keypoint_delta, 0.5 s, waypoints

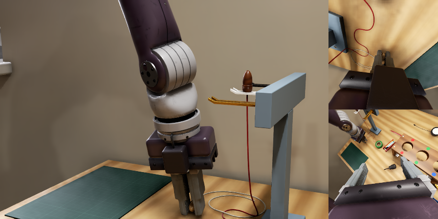R -172 13 326, 59 73 34, 38 11 -92, 94. L 41 269 620, 17 98 13, -94 12 32, 12. Base. Camera 1085, 0 19 98, 100 1 0

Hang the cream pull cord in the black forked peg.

R501500500500500500500500500 L483459515540497470518493482 B500500500
